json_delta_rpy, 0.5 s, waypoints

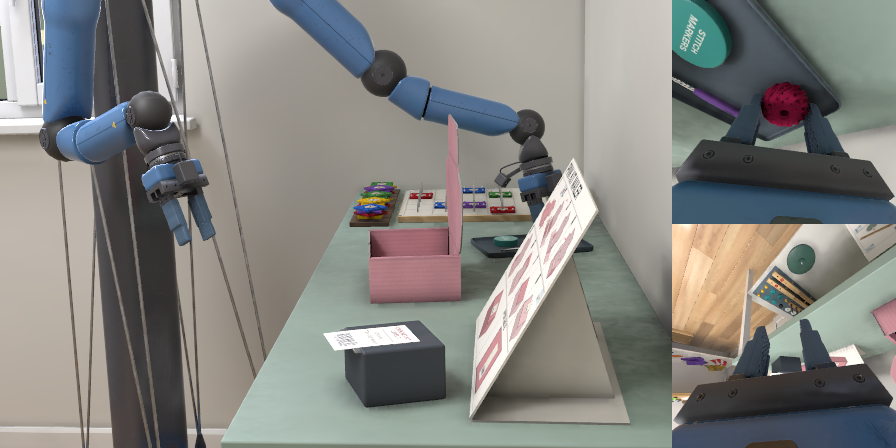R 392 -235 142, 47 0 -88, 0 100 0, 40. L 565 566 27, 31 -1 -95, 4 100 0, 54. Base. Camera 1821 -1347 517, -69 70 -20, 72 70 -4

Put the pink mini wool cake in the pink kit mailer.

{"right": {"position": {"x": 0.1, "y": 0.1, "z": 0.0}}, "left": {"position": {"x": -6.7, "y": -10.6, "z": 37.4}, "grip": 0.53}}
